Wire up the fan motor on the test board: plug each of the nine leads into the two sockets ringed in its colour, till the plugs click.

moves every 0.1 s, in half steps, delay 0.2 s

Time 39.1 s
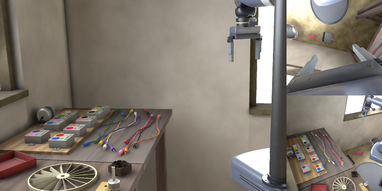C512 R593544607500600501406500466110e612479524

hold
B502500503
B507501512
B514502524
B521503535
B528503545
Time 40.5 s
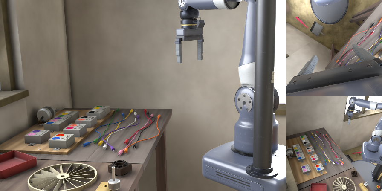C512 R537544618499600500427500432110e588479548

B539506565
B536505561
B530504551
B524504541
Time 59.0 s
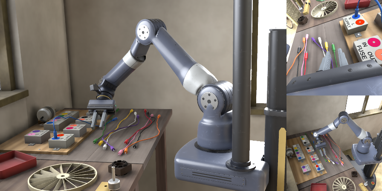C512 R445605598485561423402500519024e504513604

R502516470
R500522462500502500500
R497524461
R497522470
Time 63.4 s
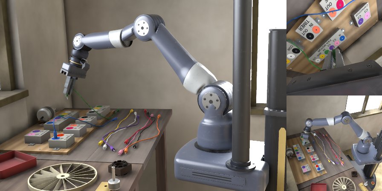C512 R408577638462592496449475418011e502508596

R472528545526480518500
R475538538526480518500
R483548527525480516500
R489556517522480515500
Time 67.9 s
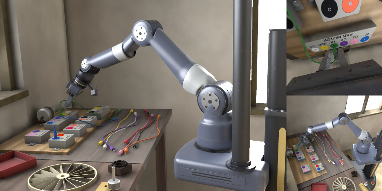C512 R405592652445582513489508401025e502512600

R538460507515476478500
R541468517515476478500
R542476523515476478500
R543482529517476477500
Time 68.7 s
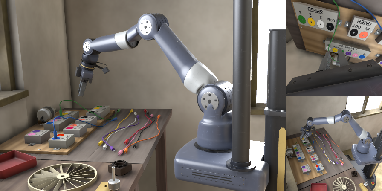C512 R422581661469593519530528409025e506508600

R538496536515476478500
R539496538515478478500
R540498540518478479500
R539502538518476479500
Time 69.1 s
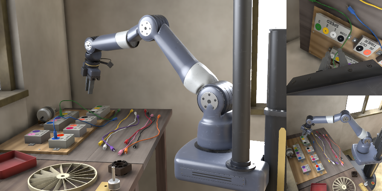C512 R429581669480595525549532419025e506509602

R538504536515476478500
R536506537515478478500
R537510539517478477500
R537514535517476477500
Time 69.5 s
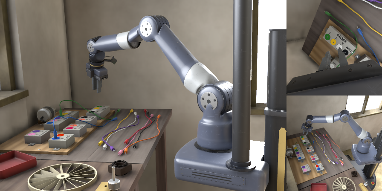C512 R437582677490593534568532433025e507510604

R536518533515476478500
R533520532516478480500
R532526533518476479500
R530530529517476477500
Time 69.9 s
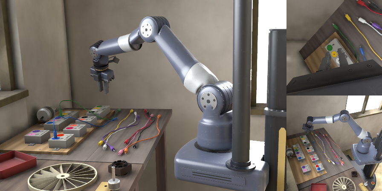C512 R445585685499589545583526450025e507510605

R526532527515478478500
R526534527516478480500
R527538524518476479500
R524538523517476477500
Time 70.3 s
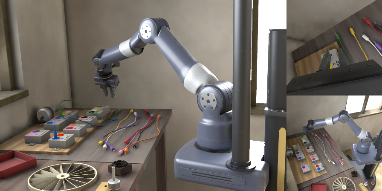C512 R451593692504583556594516469025e507512607

R520536521515480481500
R522536520512482484500
R518530516508488489500
R513518511505494493500
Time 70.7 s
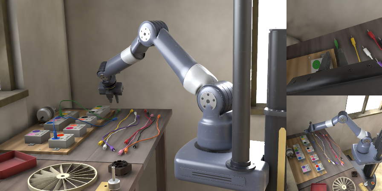C512 R456602698506574567599503488025e506515609

R507508505
hold
hold
hold
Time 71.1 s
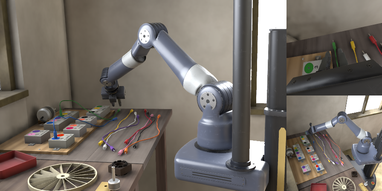C512 R457605700506572569600500491025e506517611

R503504510501500502494
R505510522
R508516532500502500500
R507518537500504500500
R506522531
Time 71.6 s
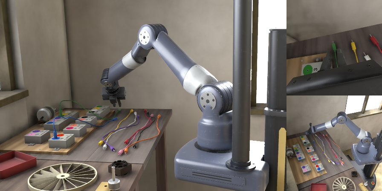C512 R458607702506572569600500491019e506518612

R504518520
R503512510
R501508502
hold
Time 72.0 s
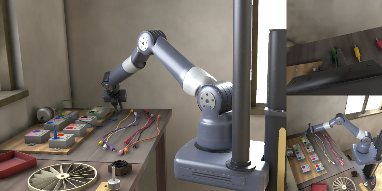C512 R459611709508572569599500489019e505524617

hold
hold
R501500497
R502502499
R502504499
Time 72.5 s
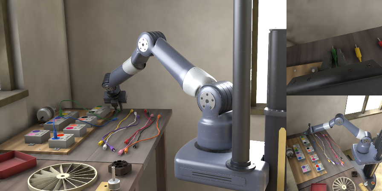C512 R459613709507572569599500489019e504525617

R502506499
R502506499
R500504500
hold
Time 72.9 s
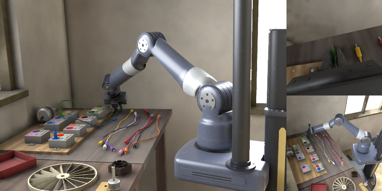C512 R459614709507572569599500489019e504526617

hold
hold
R501498497498500501482
R499498498
hold
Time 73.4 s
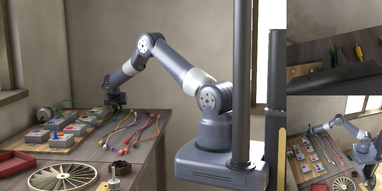C512 R459615709507572569599500489019e504526618

hold
hold
hold
hold
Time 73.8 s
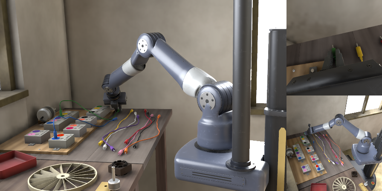C512 R458614709507573568599500489011e504526618

hold
R502492499501500502500
R502482499499502503500
R502472499495506507500
R502464499491512512500
R502458499487518518500
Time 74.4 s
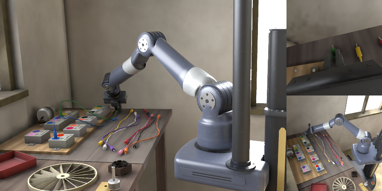C512 R458612709507573568599502488011e504525617

R501460497485520522500
R501460497481522524500
R501460497482522526500
R498462496482522526500
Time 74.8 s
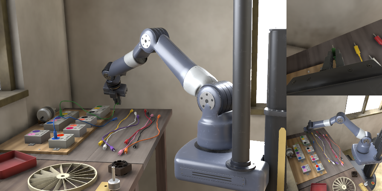C512 R458604709504581559596514474011e507522617

R498462496481522524500
R498462496481522524500
R500460496484522525500
R500462496484522525500
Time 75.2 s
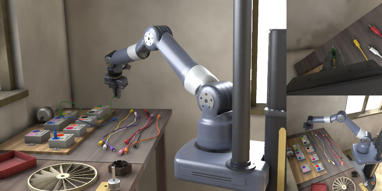C512 R458596708497588547586526456011e511519618

R496462493481522524500
R492462493481520524500
R489464492482522526500
R487466489482522526500
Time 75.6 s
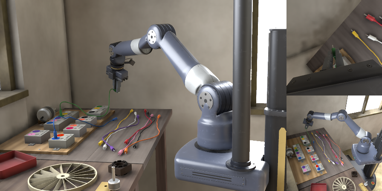C512 R457588707488593536572533439011e514518620

R483468486483522523500
R479470486481522524500
R476476486482522526500
R474480482482522526500
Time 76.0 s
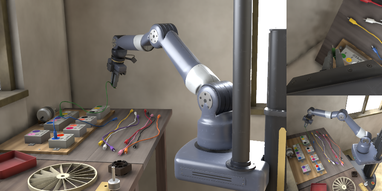C512 R452580705474593525551535421011e517518621

R471482480484522525500
R468490479484522525500
R468496479481520524500
R469506480481520524500
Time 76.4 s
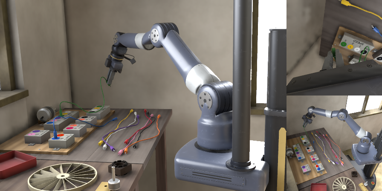C512 R447577701462590519533532411011e517517621

R473514483482522526500
R478524485482522526500
R483530486482522526500
R488534491484522525500
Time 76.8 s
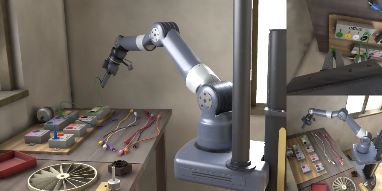C512 R440580697446583513510522403011e518516621

R492534493484522525500
R494536494483520523500
R494536494483520523500
R494534494487516518500
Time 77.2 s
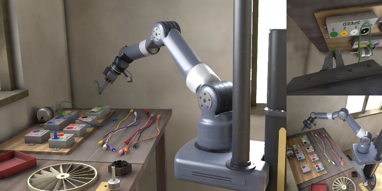C512 R437587696435575513493510401011e519516621

R497532495492512514500
R498524496495506507500
R499516498
hold
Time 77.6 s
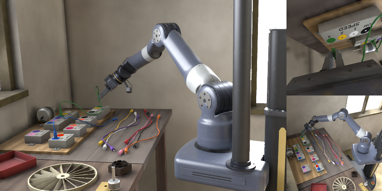C512 R436595695428568514481500402011e520517623

hold
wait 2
R502500499
R502504499
R503508501
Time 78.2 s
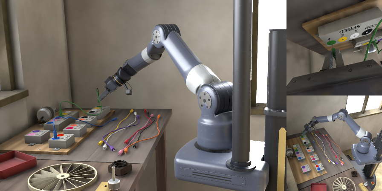C512 R436596695428568513481499402011e519518623

R503512501498500501500
R502518499497500499500
R502522499
R502524499501500497500
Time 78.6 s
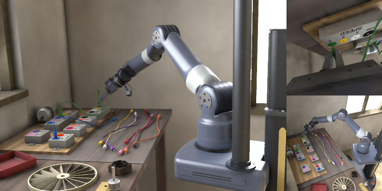C512 R436599695428568513481498402011e519520625

R502528499500500496500
R501532497
R501532497499500494500
hold
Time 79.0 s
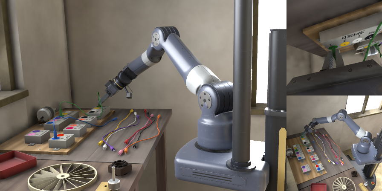C512 R436601695428568513481499402011e518521625

R501528497
R501516497497500495500
R501504497496500497500
R501498497497500499500
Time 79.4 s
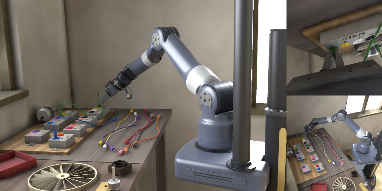C512 R436602695428568513481499402011e518521625

R501494497
R501496497
R501498497
hold
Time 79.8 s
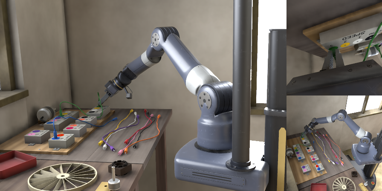C512 R436602695428568513481498402011e518521625

hold
R502498499500500500513
hold
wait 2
R505494497
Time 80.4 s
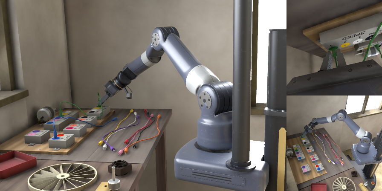C512 R436602695428569513481498402022e518521625

R511488496
R520476496501498497500
R528464494503496494500
R533458494508492486500
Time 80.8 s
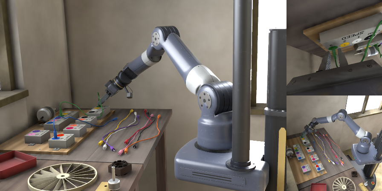C512 R437601695428568513481498402024e519520625

R531458494511486478500
R531462494512484471500
R528464494513484470500
R527464490515482469500
